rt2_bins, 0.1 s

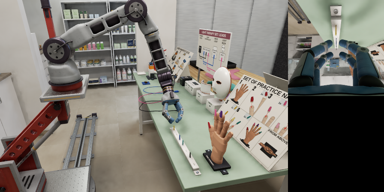R 728 -242 85, -1 -73 -68, 100 -2 0, 15, tips 18 -15 147, 18 15 146, -18 16 146, -18 -16 146. Base. Camera 427 -1014 577, 17 90 -40, 98 -20 -3

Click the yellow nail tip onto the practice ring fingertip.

0 128 128 123 128 128 128 224 128 128 128 128 128 128 128 128 128 128 128 128 128 128 128
